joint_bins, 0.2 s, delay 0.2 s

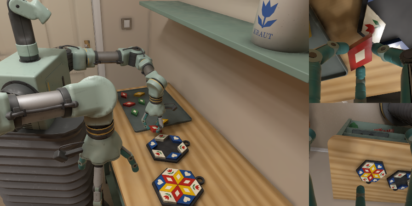R joints -16 119 26 120 -92 99 99, 355 -373 284, 0 0 -100, 0 100 0, 142, tips 0 -82 147, 71 41 147, -71 41 147. L joints 84 34 -94 105 -128 102 -16, 478 146 64, 0 1 -100, 56 -83 -1, 42, tips 0 28 146, 26 -15 146, -25 -14 146. Torso joints 394. Base. Camera 468 -773 749, 0 86 -51, 100 2 4

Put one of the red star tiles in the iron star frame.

128 128 128 128 128 128 128 255 128 128 128 128 128 128 128 128 128 127 121 126 119 129 124 116 49 128 128 128 128 128 128 128 128 128 128 128 128 128
